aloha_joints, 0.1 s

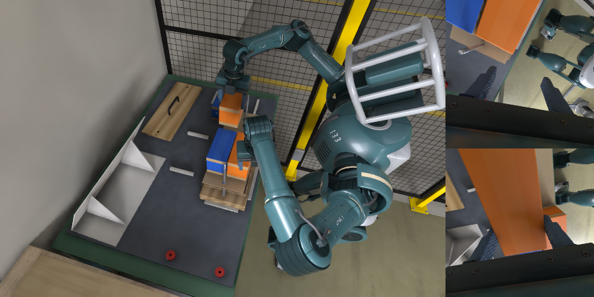R joints 122 15 -100 75 -60 97 -30, 477 -42 341, 0 0 -100, -100 1 0, 74. L joints 131 53 -106 119 -54 89 -10, 341 176 297, -5 -12 -99, -96 -26 8, 78. Torso joints 368. Base. Camera 322 648 985, 16 -59 -79, -96 -28 1
[2.293, 0.917, -1.849, 2.085, -0.949, 1.546, -0.173, 0.71, 2.127, 0.255, -1.739, 1.305, -1.052, 1.694, -0.524, 0.67, 0.368, 0.000, 0.000, 0.000]

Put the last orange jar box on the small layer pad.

[2.293, 0.917, -1.849, 2.085, -0.949, 1.546, -0.173, 0.71, 2.122, 0.259, -1.740, 1.311, -1.056, 1.690, -0.527, 0.65, 0.368, 0.000, 0.000, 0.000]
